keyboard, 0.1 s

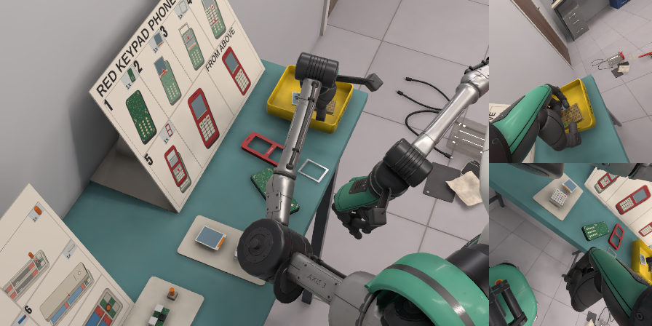R 234 1153 755, 25 96 -12, -86 28 42, 0, tips 21 44 80, 17 48 125, 6 44 74, -10 40 66, -22 38 60. L 183 1114 1032, 1 100 -2, -21 -1 -98, 18, tips 17 -24 107, 17 -69 107, 6 -45 63, -10 -43 56, -22 -42 51. Base. Camera 1164, 2 78 62, 100 -2 0

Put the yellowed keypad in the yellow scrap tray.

L> d4 f2 w10 q2 x15
